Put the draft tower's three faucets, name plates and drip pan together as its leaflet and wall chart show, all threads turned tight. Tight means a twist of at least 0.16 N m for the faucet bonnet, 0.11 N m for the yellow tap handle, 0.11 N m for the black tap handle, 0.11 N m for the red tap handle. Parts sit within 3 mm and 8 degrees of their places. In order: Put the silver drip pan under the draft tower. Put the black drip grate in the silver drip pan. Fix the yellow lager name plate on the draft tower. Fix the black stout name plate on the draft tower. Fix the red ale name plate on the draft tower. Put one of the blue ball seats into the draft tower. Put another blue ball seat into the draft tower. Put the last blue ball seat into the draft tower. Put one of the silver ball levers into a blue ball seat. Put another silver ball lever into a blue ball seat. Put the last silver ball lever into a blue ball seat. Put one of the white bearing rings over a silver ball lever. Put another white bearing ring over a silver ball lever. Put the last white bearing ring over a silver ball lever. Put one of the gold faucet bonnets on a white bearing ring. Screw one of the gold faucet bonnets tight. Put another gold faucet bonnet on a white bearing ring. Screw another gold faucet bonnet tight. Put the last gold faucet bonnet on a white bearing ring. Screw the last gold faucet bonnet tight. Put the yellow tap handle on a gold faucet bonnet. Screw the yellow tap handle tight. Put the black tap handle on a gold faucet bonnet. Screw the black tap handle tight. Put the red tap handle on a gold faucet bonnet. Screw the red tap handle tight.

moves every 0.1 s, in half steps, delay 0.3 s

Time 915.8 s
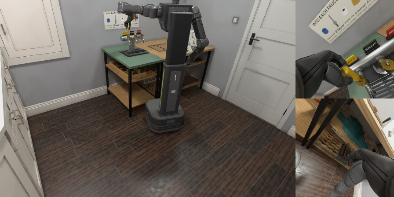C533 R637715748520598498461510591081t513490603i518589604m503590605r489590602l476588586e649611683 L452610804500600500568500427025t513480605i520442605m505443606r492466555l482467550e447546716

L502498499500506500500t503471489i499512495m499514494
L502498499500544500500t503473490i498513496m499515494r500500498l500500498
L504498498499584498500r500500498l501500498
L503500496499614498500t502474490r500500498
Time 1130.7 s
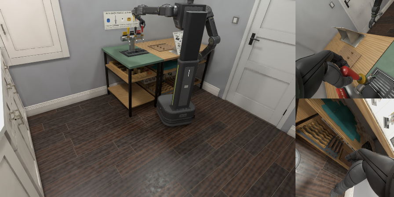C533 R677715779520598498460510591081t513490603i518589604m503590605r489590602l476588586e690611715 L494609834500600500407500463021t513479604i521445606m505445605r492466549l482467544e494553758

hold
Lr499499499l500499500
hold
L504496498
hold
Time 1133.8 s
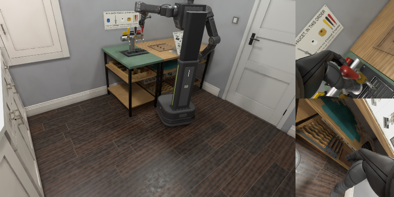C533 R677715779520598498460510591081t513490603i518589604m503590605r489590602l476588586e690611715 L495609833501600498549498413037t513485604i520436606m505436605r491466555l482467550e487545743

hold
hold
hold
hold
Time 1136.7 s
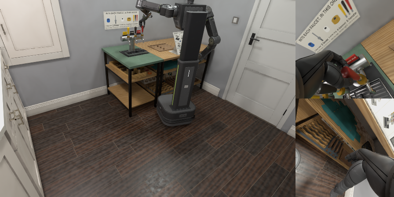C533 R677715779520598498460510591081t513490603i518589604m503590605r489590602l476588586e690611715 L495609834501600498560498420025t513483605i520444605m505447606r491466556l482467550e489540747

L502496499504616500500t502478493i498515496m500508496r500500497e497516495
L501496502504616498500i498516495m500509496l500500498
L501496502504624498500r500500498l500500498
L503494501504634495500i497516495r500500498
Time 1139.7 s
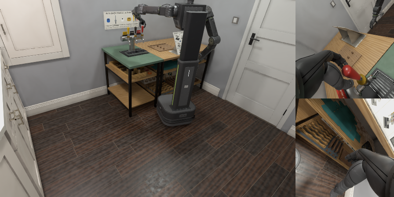C533 R677715779520598498460510591081t513490603i518589604m503590605r489590602l476588586e690611715 L495609834500600498412499453038t512486604i520436605m505436605r492467554l482468548e494552758

L508496498506380499500l500499501e490454458
L509496500504386498500e494480476
L509496500504384498500e496506488
L503496501503378501500e502516512
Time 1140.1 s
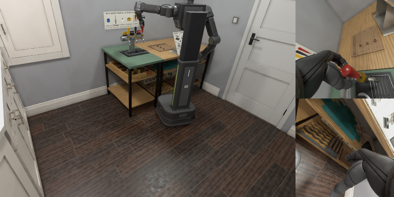C533 R677715779520598498460510591081t513490603i518589604m503590605r489590602l476588586e690611715 L494609833499600497469497405038t512486604i520436605m505436605r492466555l482468549e487545743

L499494503505368504500
L499494503505376504500
L501494502505412504500
hold
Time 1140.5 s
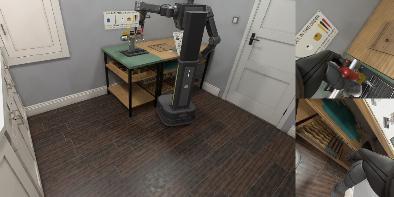C533 R677715779520598498460510591081t513490603i518589604m503590605r489590602l476588586e690611715 L495610833502600497536497407038t512486604i520436605m505436605r492466555l482467550e487544741

hold
hold
hold
hold
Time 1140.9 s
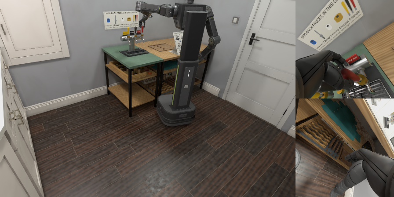C533 R677715779520598498460510591081t513490603i518589604m503590605r489590602l476588586e690611715 L494609834501600500575499434038t512486604i520436605m505436605r492466555l482467550e489545748

Le504486507
Le506468508
L504498498e509460513
Le512454514
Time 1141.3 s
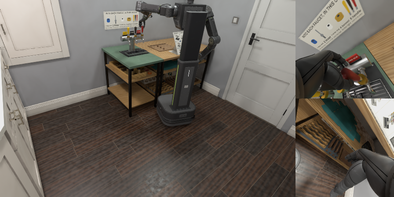C533 R677715779520598498460510591081t513490603i518589604m503590605r489590602l476588586e690611715 L494609834501600500575499434038t512486604i520436605m505436605r492466555l482467550e489545748

hold
hold
hold
hold
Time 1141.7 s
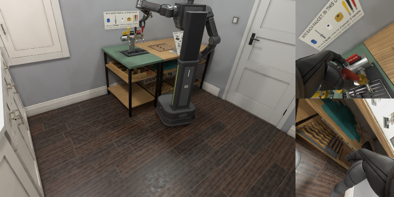C533 R677715779520598498460510591081t513490603i518589604m503590605r489590602l476588586e690611715 L495609834501600500575499434038t512486604i520436605m505436605r492466555l482467550e490539750

L501498497
L502498495t500495500i500505500m500504500
L502498490501500502500
Lt500495500i500505500m500504500
Lt500496500i500504500m500504500
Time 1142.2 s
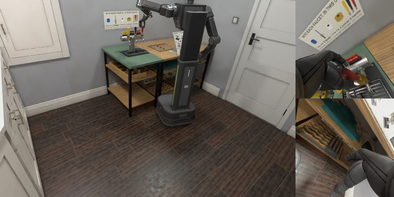C533 R677715779520598498460510591081t513490603i518589604m503590605r489590602l476588586e690611715 L494609834501600500575499434037t512486604i520436605m505436605r492466555l482467550e491537751

Lt500496500i500504500m500504500
L504498498500508500500t500496500i500505500m500504500
L504498498500546500500t500501500i500499500m500504500e482526462
L502498499500590500500t500496499i500502499m500501499
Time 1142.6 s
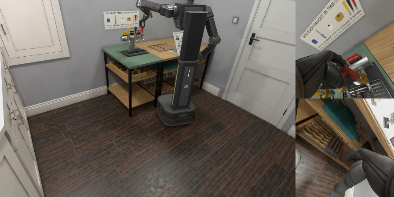C533 R677715779520598498460510591081t513490603i518589604m503590605r489590602l476588586e690611715 L494609833500600500575500434025t512480605i520442605m505442605r492466555l482467550e491537750

L501500497500616500500t501487496i499506498m500504498r500500499l500500499
L499498498500624500500t502478493i499511497m500506497r500500497l501500498
L500498500502620499500t502477493i499513497m500508498
L500496504502616499500t501479493m500508497l501500498
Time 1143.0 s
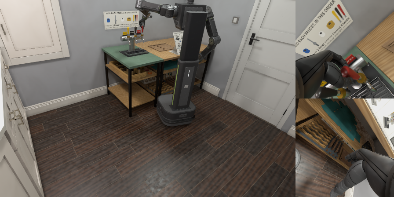C533 R677715779520598498460510591081t513490603i518589604m503590605r489590602l476588586e690611715 L495609833500600499552499415024t513480604i520443605m505444605r492466555l482467550e489540745

L500496504504616498500r500500498l500500498
L500496504504624498500i497513496r500500498
L502496504503634496500r500500498l500500498
L505498502502642495500
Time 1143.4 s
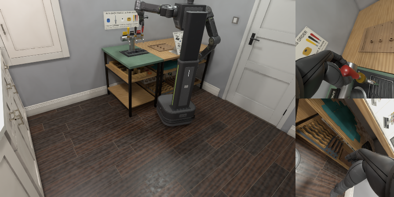C533 R677715779520598498460510591081t513490603i518589604m503590605r490590602l476588586e690611715 L495609833499600497477497403021t513477604i521443606m505445604r492466552l483467547e487544741

L507496501503634494500r500500498l500499498e551528611
L509496500502594495500
hold
L507496496500518500500r499499499l500499499
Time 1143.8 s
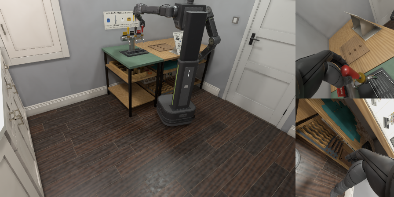C533 R677715779520598498460510591081t513490603i518589604m503590605r490590602l476588586e690611715 L494609834499600499415498448021t513477604i519442605m505445604r492467550l482467545e492551755

hold
Lt501487496i499510497m500504498r500499499l500499499
Lr500499499
Lt501487497m500504499
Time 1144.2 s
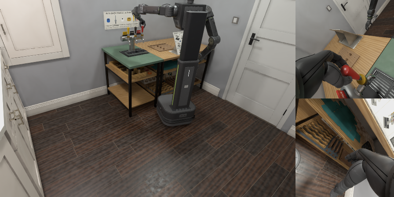C533 R677715779520598498460510591081t513490603i518589604m503590605r489590602l476588586e690611715 L495609834500600500406500467021t512477604i519442605m505445604r491466548l482465544e495552760

Lt500493499i500505499m500502500
Lt500499500i500499500m500500501r500501501
Lt500501500m500499500
Li499498500m500498500
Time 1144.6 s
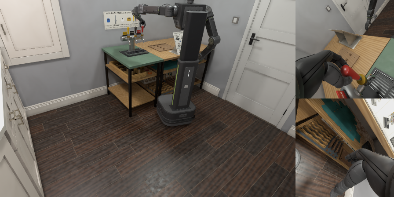C533 R677715779520598498460510591081t513490603i518589604m503590605r489590602l476588586e690611715 L495609834500600500406500467022t512478604i520443605m505445604r492465547l482465543e495552760

Lt500502500i500498500m500498499
Lt500503500i500497500m500497500
Lt500506500i500495500m500494500r500500503l500501503
Li500497500
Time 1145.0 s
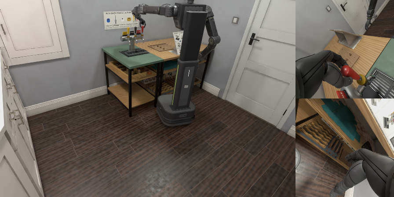C533 R677715779520598498460510591081t513490603i518589604m503590605r489590602l476588586e690611715 L495609834500600500406500467026t512480604i519440606m505443605r492466548l482465543e495551760

Lt500503500r500501503l500501503
Lr500500504l500500502
L500498500500470500500l501502503
L499500498500426500500r500499503l501501503
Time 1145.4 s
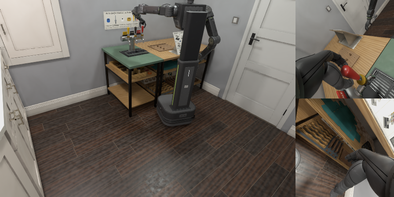C533 R677715779520598498460510591081t513490603i518589604m503590605r489590602l476588586e690611715 L495609834500600500406500467036t512485604i519436606m505437605r492466551l482466546e495552761

L498498496501386502500l500500501
Re502500499 L499498494501366502500r500500501l500500501e458464398
L502496495503366501500
L505496497506374499500
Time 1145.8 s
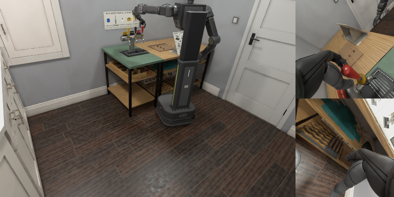C533 R677715779520598498460510591081t513490603i518589604m503590605r489590602l476588586e690611715 L494610834499600499416498446037t512486604i520436606m505436605r492466555l482467549e493551756

L509496500505384497500e492470468
L510496502505386497500e496490484
L505496502504382500500e502502508
L501494502504374503500
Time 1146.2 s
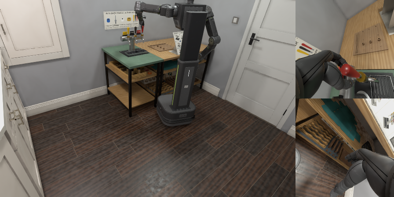C533 R677715779520598498460510591081t513490603i518589604m503590605r489590602l476588586e690611715 L494610833498600497478497403037t512486604i520436606m505436605r492466555l482467550e487545742

L499494503505366504500
L501494502505392504500
L501496502505436504500
L502496499502474504500
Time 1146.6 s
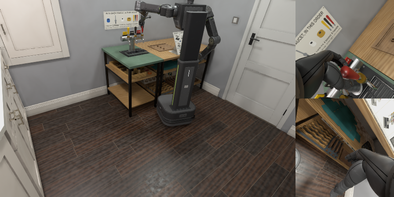C533 R677715779520598498460510591081t513490603i518589604m503590605r489590602l476588586e690611715 L495610833501600498545498411037t512486604i520436606m505436605r492466555l482467550e487543742

hold
hold
hold
L503500496t500496500i500505499m500503500
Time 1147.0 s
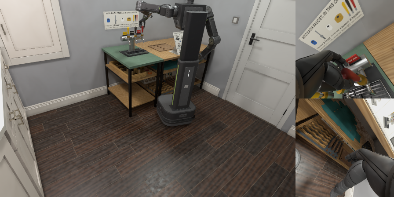C533 R677715779520598498460510591081t513490603i518589604m503590605r489590602l476588586e690611715 L495609834500600500575500434037t512486604i520436606m505436605r492466555l482467550e489544749

L503500494t500495500i500506499m500504500
Lt500495500i500505500m500504500
Lt500496500i500503500m500504500
Lt500496500i500504500m500504500
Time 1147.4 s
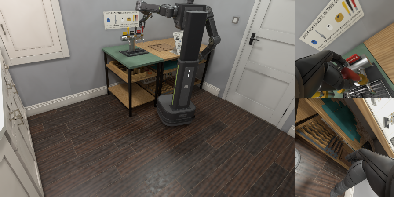C533 R677715779520598498460510591081t513490603i518589604m503590605r489590602l476588586e690611715 L495609834500600500575500434031t512483604i520440605m505439605r492466555l482467550e489544748

L501498497500506500500t500496500i500504500m500504500
L502498499499546498500t500501500i500499500m500504500e492494475
L502498499497590499500t500498500i500501500m501500500
L502500499499618498500t501489498i500505499m500503499r500500499l500500499
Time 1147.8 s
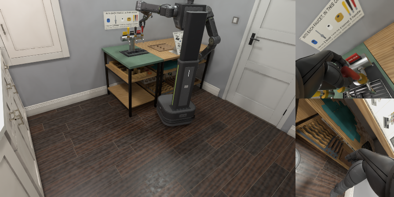C533 R677715779520598498460510591081t513490603i518589604m503590605r489590602l476588586e690611715 L495609833500600500575500434025t512480605i520443605m505443605r492466555l482467550e489544748

L502500499502626499500t501480495i499509498m500506497r500500497l500500498
L500498500502624499500t502477492i499512496m499510496l501500498
L499496503504618500500i498513496l501500498
L499496503504618498500i498514496m500510497r500500498l501499498
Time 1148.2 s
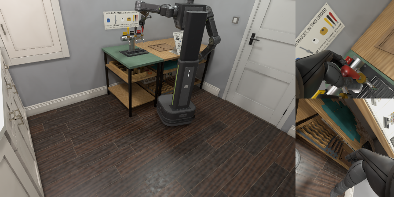C533 R677715779520598498460510591081t513490603i518589604m503590605r489590602l476588586e690611715 L495610833500600497526497403022t513478605i520442606m505445605r492466554l482467549e487544741

L501496502504626498500r500500498l500500498
L503496501503636496500t501479493r500500498l500500498
L505496502503642496500e540534599
L507496501503630494500r500500498l500500498
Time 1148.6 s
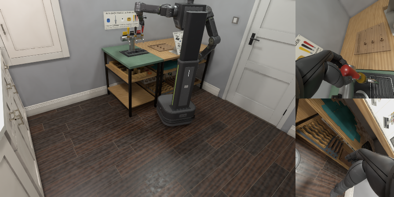C533 R677715779520598498460510591081t513490603i518589604m503590605r489590602l476588586e690611715 L494610833498600497467497406021t513477604i520442605m505446605r492466552l483467546e487546741

L509496500502588495500
hold
L507496496499516498500r500499498l500499499
Lt500483495i498512497m500506497
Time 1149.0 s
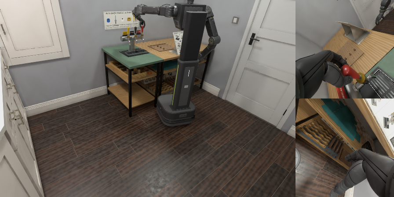C533 R677715779520598498460510591081t513490603i518589604m503590605r490590602l476588586e690611715 L494610834499600500410499456021t513478604i520443605m505446605r492466550l482467544e492552755

Lt500485496i498511497m500505498
Lt500487497i499510498l500499500
Lt500494499i500504499m500502499
Lt500499500i500499500m500500501l500501500
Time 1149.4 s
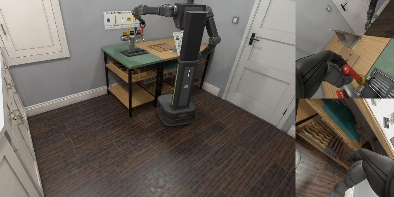C533 R677715779520598498460510591081t513490603i518589604m503590605r489590602l476588586e690611715 L495609834500600500406500467021t513478604i520443606m505446605r492466548l482466543e495553760

Lt501500500m500499500l500501500
Lt500501500i500498500m500498500
Lt500502499i500498499m500498499
L502498499t500503500i500496500m500496500
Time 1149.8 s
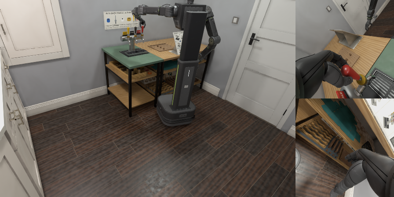C533 R677715779520598498460510591081t513490603i518589604m503590605r490590602l476588586e690611715 L495609834500600499406500467024t513479605i520441606m505445606r492466548l482466543e495553760

Lt500506500i500495500m500493500r500501502l500500501
Lt500504500i500497500r500501505l501501504
Lm500496500
L501498497501498502500
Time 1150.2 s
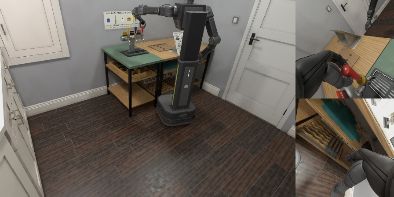C533 R677715779520598498460510591081t513490603i518589604m503590605r489590602l476588586e690611715 L495609834500600499406500467030t513482604i520438605m505441605r492466548l482466543e495553760

L501498497501466502500r500500502l500500501e479488468
L499498498501422502500l500500501
L498498496501384502500r500500502l500500501
Re501500502 L500498496501364502500l500500501e459466399
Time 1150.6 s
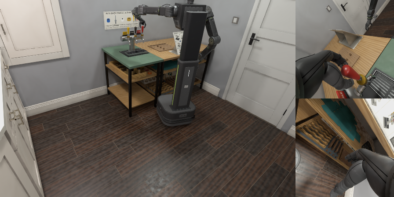C533 R677715779520598498460510591081t513490603i518589604m503590605r489590602l476588586e690611715 L495609834499600500407499463036t513485604i520436605m505436605r492467553l482467547e494553759

L503496496504366498500l500500502
L506496499505374497500r499500501
L509496500505382497500
L509496500504382500500e496494488
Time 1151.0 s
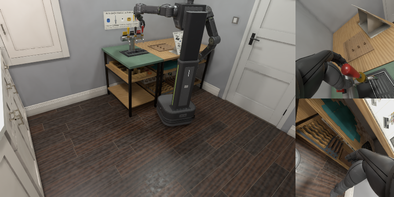C533 R677715779520598498460510591081t513490603i518589604m503590605r489590602l476588586e690611715 L494610834497600497446496416036t513485604i520436605m505436605r492467554l482467548e488549747

L505494502505380502500
L501494502505370502500
L499494503506368503500e518496556
L501494502505400504500
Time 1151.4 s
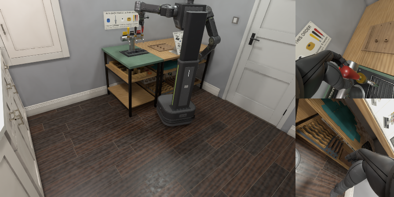C533 R677715779520598498460510591081t513490603i518589604m503590605r489590602l476588586e690611715 L495610833500600497513497401036t513485604i520436605m505436605r491467555l482467550e487544740

hold
L502496499
hold
L500498496500498500500
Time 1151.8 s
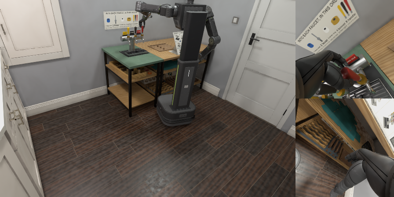C533 R677715779520598498460510591081t513490603i518589604m503590605r489590602l476588586e690611715 L495609834501600500572500430036t513485604i520436605m505436605r491467555l482467550e488545747

hold
hold
L503500496t500495500i500505500m500505500
L503498494
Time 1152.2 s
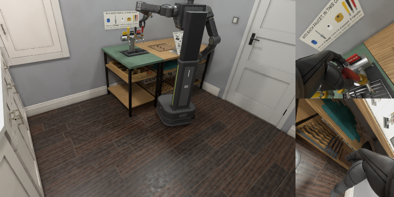C533 R677715779520598498460510591081t513490603i518589604m503590605r489590602l476588586e690611715 L494609834500600500575500434036t513485604i520436605m505436605r491467555l482467550e489545748

Li500505500m500505500
L502498495t500496500i500505500m500505500
Li500505500m500505500
L502500499498508501500t499501500i500505500m500505500
L502500499498546501500t500495499i499502499m500502499
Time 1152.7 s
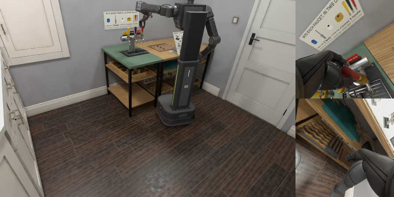C533 R677715779520598498460510591081t513490603i518589604m503590605r489590602l476588586e690611715 L495609833500600500575500434027t513481604i520441605m505441605r491467555l482467550e489545748

L502500499500590500500t501486497i499505499m500504498r500499498l500499499e485500454
L502500499499618498500t502477493i498508497m500507497r500500497l501500498
L501498497501626497500t501477493i499510497m500508497l501500498
L500498500502624499500t501478493i498512496m500510496r500500498l501500498
